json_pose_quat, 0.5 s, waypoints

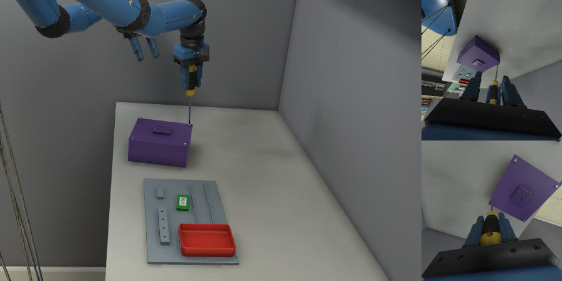R 642 144 215, 13 9 -99, -99 -7 -13, 32. L 586 331 251, 13 -59 -80, 99 8 11, 44. Base. Camera -184 -1237 735, 51 76 -40, 85 -51 11
{"right": {"position": [0.642, 0.144, 0.215], "rotation": [0.075, -0.731, 0.678, -0.018], "gripper": 0.032}, "left": {"position": [0.586, 0.331, 0.251], "rotation": [0.266, 0.655, 0.684, -0.177], "gripper": 0.044}, "base": [0.000, 0.000, 0.000]}

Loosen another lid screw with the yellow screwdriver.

{"right": {"position": [0.645, 0.146, 0.212], "rotation": [0.052, -0.984, 0.160, -0.060], "gripper": 0.000}, "left": {"position": [0.587, 0.331, 0.250]}}
